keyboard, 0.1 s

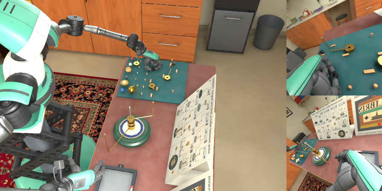R -234 946 519, -14 48 87, 96 27 1, 96, tips 15 -12 123, 21 106 124, 4 106 125, -13 107 122, -28 104 102. L 36 1116 1197, 4 98 -20, -99 0 -17, 8, tips 18 -30 106, 18 -63 107, 6 -44 66, -10 -40 59, -21 -40 53. Base. Camera 1869, -2 74 67, 100 2 0

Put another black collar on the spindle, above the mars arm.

L> r9 s1 x8
